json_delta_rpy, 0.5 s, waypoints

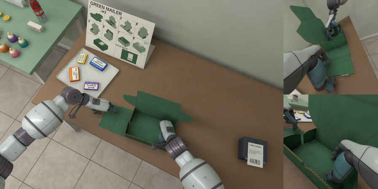R 657 -77 23, -7 20 -98, 96 30 0, 37, tips 22 18 153, 22 97 155, 9 54 93. L 659 245 19, 6 -14 -99, -38 91 -15, 37, tips 23 -19 142, 22 -98 144, 9 -54 93. Base. Camera 340 -93 1260, 37 14 -92, 37 -93 0

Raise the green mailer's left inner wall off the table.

{"right": {"position": {"x": -0.9, "y": 0.2, "z": -15.3}, "rotation": {"roll": 0.0, "pitch": 0.4, "yaw": 0.0}, "grip": 0.29, "thumb": {"thumb_x": -1.0, "thumb_y": 2.5, "thumb_z": -0.6}, "index": {"index_x": -1.0, "index_y": 2.2, "index_z": 0.0}, "middle": {"middle_x": 0.0, "middle_y": 0.0, "middle_z": 0.1}}, "left": {"position": {"x": -0.8, "y": 0.4, "z": -4.3}, "rotation": {"roll": 0.4, "pitch": 0.2, "yaw": 0.0}, "thumb": {"thumb_x": 0.1, "thumb_y": 0.2, "thumb_z": 0.0}, "index": {"index_x": -0.8, "index_y": -0.1, "index_z": -0.1}, "middle": {"middle_x": 0.0, "middle_y": -0.7, "middle_z": -0.7}}, "base": {"forward": 0.1, "left": 0.0, "turn_left": 0.0}}
